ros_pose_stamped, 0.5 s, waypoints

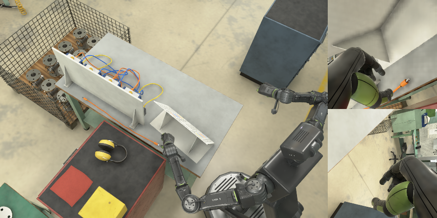R 397 -351 1079, 20 -54 -82, 93 36 0, 17, tips 15 24 124, 15 70 125, 7 43 74, -10 40 66, -22 39 60. L 596 306 918, 44 23 -87, -39 92 5, 18, tips 15 -24 124, 15 -70 125, 6 -44 74, -10 -40 66, -21 -39 59. Base. Camera 147 773 2550, 34 -34 -88, -66 -75 3
right_pose: {position: {x: 0.3967, y: -0.3510, z: 1.0786}, orientation: {x: 0.541, y: 0.785, z: -0.171, w: 0.248}}
right_gripper: {position: 0.0171}
right_thumb: {thumb_x: 0.0153, thumb_y: 0.0244, thumb_z: 0.1243}
right_index: {index_x: 0.0151, index_y: 0.0697, index_z: 0.1255}
right_middle: {middle_x: 0.0065, middle_y: 0.0431, middle_z: 0.0740}
right_ring: {ring_x: -0.0100, ring_y: 0.0400, ring_z: 0.0663}
right_little: {little_x: -0.0216, little_y: 0.0388, little_z: 0.0595}
left_pose: {position: {x: 0.5960, y: 0.3062, z: 0.9185}, orientation: {x: -0.185, y: 0.948, z: 0.075, w: 0.247}}
left_gripper: {position: 0.0176}
left_thumb: {thumb_x: 0.0149, thumb_y: -0.0240, thumb_z: 0.1241}
left_index: {index_x: 0.0150, index_y: -0.0696, index_z: 0.1254}
left_middle: {middle_x: 0.0064, middle_y: -0.0436, middle_z: 0.0740}
left_ring: {ring_x: -0.0102, ring_y: -0.0402, ring_z: 0.0658}
left_little: {little_x: -0.0213, little_y: -0.0393, little_z: 0.0593}
base: {forward: 0.0000, left: 0.0000, turn_left: 0.000}

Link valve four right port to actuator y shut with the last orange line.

right_pose: {position: {x: 0.3967, y: -0.3509, z: 1.0787}, orientation: {x: 0.541, y: 0.785, z: -0.171, w: 0.248}}
right_thumb: {thumb_x: 0.0155, thumb_y: 0.0236, thumb_z: 0.1240}
right_index: {index_x: 0.0151, index_y: 0.0696, index_z: 0.1255}
right_middle: {middle_x: 0.0065, middle_y: 0.0432, middle_z: 0.0742}
right_ring: {ring_x: -0.0101, ring_y: 0.0399, ring_z: 0.0663}
right_little: {little_x: -0.0215, little_y: 0.0388, little_z: 0.0594}
left_pose: {position: {x: 0.6564, y: 0.3128, z: 0.8483}, orientation: {x: -0.190, y: 0.946, z: 0.076, w: 0.252}}
left_gripper: {position: 0.0179}
left_thumb: {thumb_x: 0.0151, thumb_y: -0.0234, thumb_z: 0.1245}
left_index: {index_x: 0.0149, index_y: -0.0692, index_z: 0.1254}
left_middle: {middle_x: 0.0061, middle_y: -0.0438, middle_z: 0.0738}
left_ring: {ring_x: -0.0103, ring_y: -0.0401, ring_z: 0.0657}
left_little: {little_x: -0.0217, little_y: -0.0394, little_z: 0.0587}
base: {forward: 0.0001, left: 0.0003, turn_left: -0.001}
